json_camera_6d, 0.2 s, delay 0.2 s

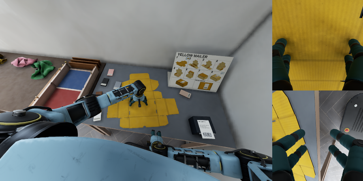R 116 306 626, 7 16 98, -16 98 -15, 46, tips 19 -31 131, 19 31 131, -19 31 131, -19 -31 131. L 19 99 801, 0 55 84, -100 5 -3, 112, tips 19 66 131, 19 -66 131, -19 -66 131, -19 66 131. Base. Camera 1548, 0 -54 -84
{"right": {"position": [0.116, 0.306, 0.626], "rotation": [0.984, 0.150, -0.097, -0.164, 0.975, -0.149], "gripper": 0.046, "thumb": [0.019, -0.031, 0.131], "index": [0.019, 0.031, 0.131], "middle": [-0.019, 0.031, 0.131], "ring": [-0.019, -0.031, 0.131]}, "left": {"position": [0.019, 0.099, 0.801], "rotation": [0.059, 0.835, -0.547, -0.998, 0.050, -0.032], "gripper": 0.112, "thumb": [0.019, 0.066, 0.131], "index": [0.019, -0.066, 0.131], "middle": [-0.019, -0.066, 0.131], "ring": [-0.019, 0.066, 0.131]}, "base": [0.000, 0.000, 0.000]}

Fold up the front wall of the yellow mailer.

{"right": {"position": [0.113, 0.311, 0.624], "rotation": [0.984, 0.150, -0.096, -0.159, 0.982, -0.099], "gripper": 0.046, "thumb": [0.019, -0.031, 0.131], "index": [0.019, 0.032, 0.131], "middle": [-0.019, 0.032, 0.131], "ring": [-0.019, -0.032, 0.131]}, "left": {"position": [0.019, 0.107, 0.811], "rotation": [0.059, 0.836, -0.545, -0.998, 0.050, -0.031], "gripper": 0.112, "thumb": [0.019, 0.066, 0.131], "index": [0.019, -0.066, 0.131], "middle": [-0.019, -0.066, 0.131], "ring": [-0.019, 0.066, 0.131]}, "base": [0.000, 0.000, 0.000]}
